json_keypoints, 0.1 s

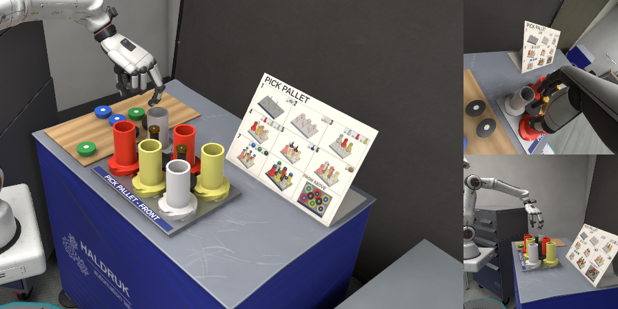R 535 256 227, 1 -1 -100, 73 -68 1, 72, tips 21 20 177, 34 113 178, 9 113 178, -14 57 94, -30 55 84. Base. Camera 166 -1123 1053, 36 72 -59, 91 -41 6
{"arm": {"points": [534.0, 257.1, 347.3, 501.2, 287.0, 226.6, 568.8, 224.2, 228.0], "thumb": [21.4, 19.7, 176.8], "index": [33.8, 113.2, 178.2], "middle": [8.7, 113.4, 178.0], "ring": [-13.7, 57.0, 93.8], "little": [-30.0, 55.3, 84.3]}, "base": [0.0, 0.0, 0.000]}

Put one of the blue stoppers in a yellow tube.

{"arm": {"points": [524.3, 303.6, 326.2, 486.8, 329.2, 205.9, 563.0, 277.1, 206.4], "thumb": [21.5, 19.4, 176.8], "index": [33.7, 113.4, 178.2], "middle": [8.6, 113.5, 177.9], "ring": [-13.8, 57.0, 93.3], "little": [-29.6, 55.3, 84.3]}, "base": [0.0, 0.2, 0.000]}
